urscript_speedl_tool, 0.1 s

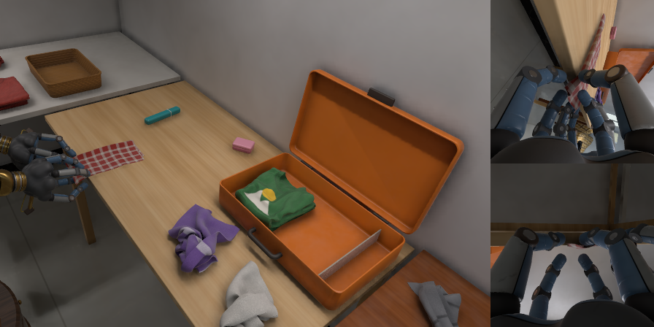R -474 842 961, 63 40 66, -32 -64 70, 40, tips 0 -30 179, 30 0 179, 0 29 179, -29 0 179. L -544 849 1042, 90 41 17, 15 -64 75, 36, tips 0 28 179, 27 0 179, 0 -27 179, -27 0 178. Base. Camera 850, 5 61 79, 100 -8 0

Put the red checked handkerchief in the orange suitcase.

speedl(in_tool([0.004, 0.005, -0.001, 0.00, 0.00, 0.00]), a=5) # right
rq_move(212) # right
set_thumb([0.000, 0.026, -0.015]) # right
set_index([-0.035, 0.000, -0.020]) # right
set_middle([0.000, -0.040, -0.020]) # right
set_ring([0.035, 0.000, -0.020]) # right
speedl(in_tool([0.000, 0.000, 0.000, 0.00, 0.00, 0.00]), a=5) # left
rq_move(214) # left
set_thumb([0.000, 0.000, 0.000]) # left
set_index([0.000, 0.000, 0.000]) # left
set_middle([0.000, 0.000, 0.000]) # left
set_ring([0.000, 0.000, 0.000]) # left
set_base([0.000, 0.000, 0.00])
